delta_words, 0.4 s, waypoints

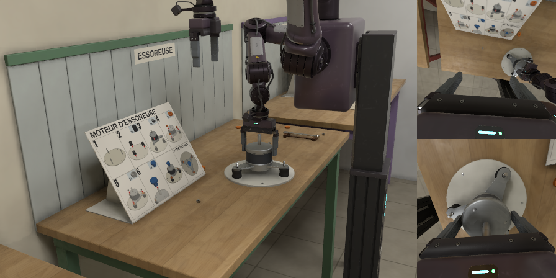R 168 529 1492, 0 100 0, -86 0 51, 110. L -13 167 1281, 0 100 0, 44 0 90, 110. Base. Camera 619, -1 31 95, 100 3 0

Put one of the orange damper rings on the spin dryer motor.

R left 7 up 41 near 6 tipnear 1 tipleft 1 close 40 L right 0 B500500500
